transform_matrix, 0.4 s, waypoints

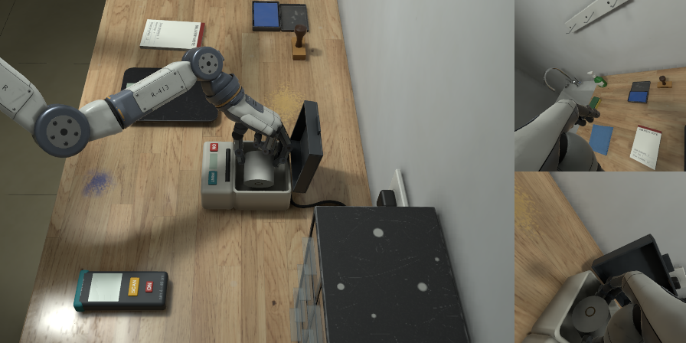R 437 -519 977, -25 -26 -93, 70 -71 1, 52, tips 17 12 124, 24 80 125, 6 78 125, -10 43 56, -22 42 51. L 524 -55 1311, 0 0 -100, -100 0 0, 96, tips 15 12 123, 21 -106 124, 4 -106 125, -13 -107 122, -28 -104 102. Camera -83 -981 1814, 46 42 -78, 70 -72 3
right matrix: 0.665 0.705 -0.248 0.437 0.656 -0.709 -0.257 -0.519 -0.357 0.007 -0.934 0.977; gripper: 0.052; thumb: 0.017 0.012 0.124; index: 0.024 0.080 0.125; middle: 0.006 0.078 0.125; ring: -0.010 0.043 0.056; little: -0.022 0.042 0.051
left matrix: 0.001 -1.000 0.000 0.524 -1.000 -0.001 0.000 -0.055 0.000 0.000 -1.000 1.311; gripper: 0.096; thumb: 0.015 0.012 0.123; index: 0.021 -0.106 0.124; middle: 0.004 -0.106 0.125; ring: -0.013 -0.107 0.122; little: -0.028 -0.104 0.102

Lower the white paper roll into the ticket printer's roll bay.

right matrix: 0.665 0.705 -0.249 0.437 0.656 -0.710 -0.256 -0.519 -0.357 0.007 -0.934 0.977; gripper: 0.061; thumb: 0.017 0.008 0.125; index: 0.024 0.085 0.125; middle: 0.006 0.083 0.125; ring: -0.011 0.043 0.056; little: -0.022 0.042 0.052
left matrix: 0.001 -1.000 0.000 0.523 -1.000 -0.001 0.000 -0.054 0.000 0.000 -1.000 1.311
